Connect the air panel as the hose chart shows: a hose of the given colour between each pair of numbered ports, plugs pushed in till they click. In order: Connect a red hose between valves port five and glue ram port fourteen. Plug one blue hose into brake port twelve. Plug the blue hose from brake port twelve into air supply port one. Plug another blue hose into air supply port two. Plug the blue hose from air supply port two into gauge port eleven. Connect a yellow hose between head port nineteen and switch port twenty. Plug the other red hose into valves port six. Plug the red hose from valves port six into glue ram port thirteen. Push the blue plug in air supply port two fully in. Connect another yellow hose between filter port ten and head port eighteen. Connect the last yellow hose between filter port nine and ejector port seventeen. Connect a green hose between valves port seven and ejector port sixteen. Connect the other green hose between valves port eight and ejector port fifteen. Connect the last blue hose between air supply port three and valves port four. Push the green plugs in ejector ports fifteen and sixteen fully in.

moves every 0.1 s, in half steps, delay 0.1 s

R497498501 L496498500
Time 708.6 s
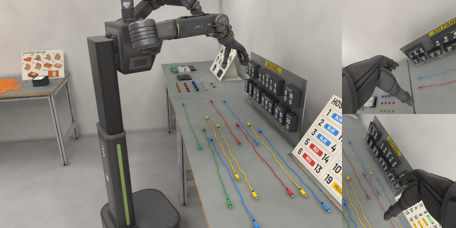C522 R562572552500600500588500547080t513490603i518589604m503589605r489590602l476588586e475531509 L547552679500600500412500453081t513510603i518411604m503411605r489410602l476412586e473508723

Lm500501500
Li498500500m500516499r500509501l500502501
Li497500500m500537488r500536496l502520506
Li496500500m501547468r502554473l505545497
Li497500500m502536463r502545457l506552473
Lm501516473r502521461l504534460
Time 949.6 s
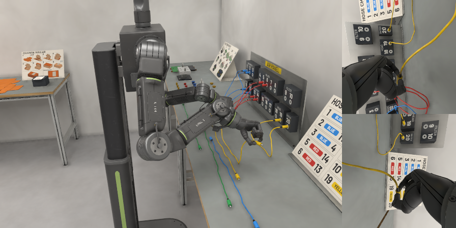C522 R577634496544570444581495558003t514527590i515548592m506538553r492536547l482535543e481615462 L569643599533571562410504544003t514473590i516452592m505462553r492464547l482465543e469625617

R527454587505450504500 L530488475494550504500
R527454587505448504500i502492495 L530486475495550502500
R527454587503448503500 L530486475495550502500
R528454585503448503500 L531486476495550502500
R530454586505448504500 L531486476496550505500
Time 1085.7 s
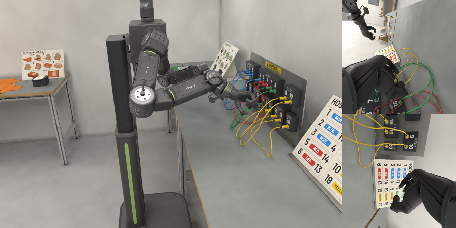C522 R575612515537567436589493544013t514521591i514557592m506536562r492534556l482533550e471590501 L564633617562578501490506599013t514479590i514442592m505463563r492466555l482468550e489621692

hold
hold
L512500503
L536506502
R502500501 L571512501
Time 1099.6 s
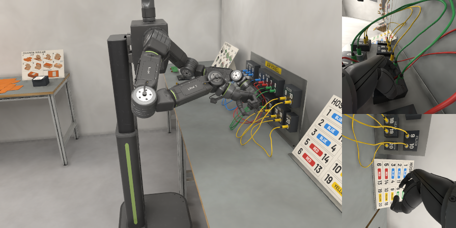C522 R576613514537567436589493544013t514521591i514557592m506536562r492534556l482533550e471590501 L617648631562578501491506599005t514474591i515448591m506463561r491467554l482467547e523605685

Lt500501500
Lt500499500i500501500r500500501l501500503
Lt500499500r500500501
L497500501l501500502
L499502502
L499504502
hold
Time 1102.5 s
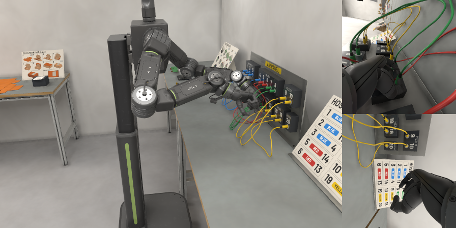C522 R576613514537567436589493544013t514521591i514557592m506536562r492534556l482533550e471590501 L617649631562578501491506599002t514472590i517452592m505463553r492466549l482466544e523605684

L504496502t503485493i502515491l500499499
L507496505t503483491i504517489r500499499
L508496507t503481489i504518487
L511498509t503479487i504520485r500499499
L513498510t503478486
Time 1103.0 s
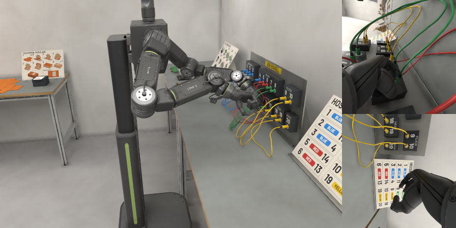C522 R575613514537567436589493544013t514521591i514557592m506536562r492534556l482533550e471590501 L617649630562578500491506599002t514472590i516452592m505462553r492465547l482465543e523605684

L514498508i504521484
L516498509
L518498509
hold
hold
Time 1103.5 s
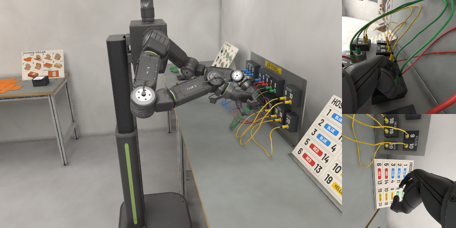C522 R575612514537567436589493544013t514521591i514557592m506536562r492534556l482533550e471590501 L618649630562578500492506599002t516471590i516452592m505462553r492464547l482465543e524604683

L509498506
L500498504
L498498504
hold
hold
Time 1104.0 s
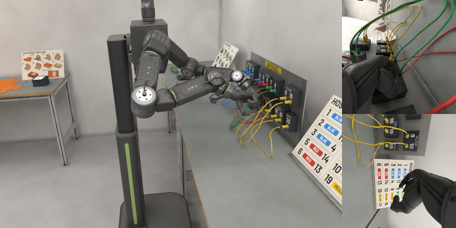C522 R576613514537567436589493544013t514521591i514557592m506536562r492534556l482533550e471590501 L618649630562578501491506599002t516471590i516452592m505462553r492464547l482465543e524604684

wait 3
Lt502481488i504520485
Lt501490494i502510492m500501503r500501502l501501503
Lt499502501i499497498m500500506r500502506l501502506
Lt498507501i498491499m500501508r500501505l500501504
Lt498509502i496490500m500501506l500501503
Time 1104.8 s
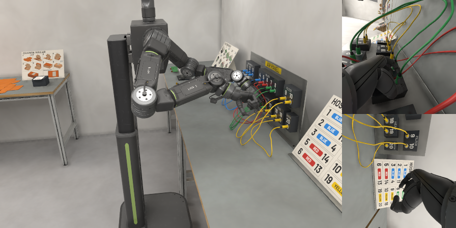C522 R576613514537567436589493544013t514521591i514557592m506536562r492534556l482533550e471590501 L618649631562578501491506599003t515472590i517450591m505463557r492466551l483467546e524604684

Li497492500m500500504r500500502l499501503
Lt500503500i499498500m500500502
Ll500500504
L497494501t500499499r500500502l500500504
L493488501l500499504
L481476505
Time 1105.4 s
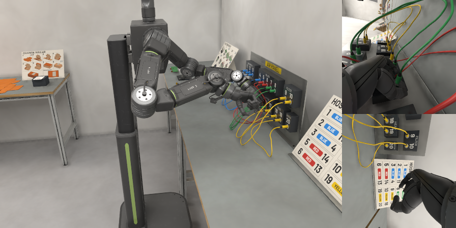C522 R576613514537567436589493544013t514521591i514557592m506536562r492534556l482533550e471590501 L618649631563578501491506599014t514479591i514442591m505464562r492466554l483468550e523604684

L462460508499498502500
L437442516500496500500
L415430528500492500500l500500499
L400426539501488498500
L392430549501486498500
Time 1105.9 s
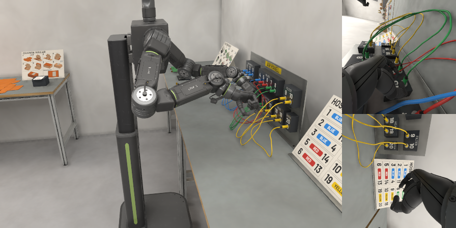C522 R576613514537567436589493544013t514521591i514557592m506536562r492534556l482533550e471590501 L610641632562578502489506599013t514479590i514442591m505464562r492466555l482467553e518607692

L391440561501482498500l500500498
L392456575503478499500e404518567
L394468586503474499500e396514565
L393476592503472499500e387506564
L393478597503472499500e385496565
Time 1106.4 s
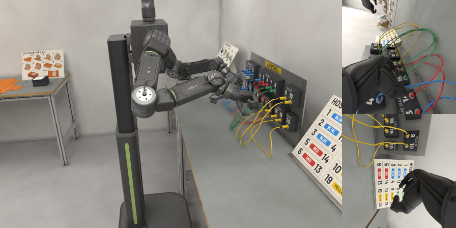C522 R576613514537567436589493544013t514521591i514557592m506536562r492534556l482533550e471590501 L591630643563577509479506598013t514479590i514442591m505464562r492466555l482467551e500611706

L393480597503472497500
L403482601503470497500
L419484607503466497500
L442484617505462498500
L466484626506458496500
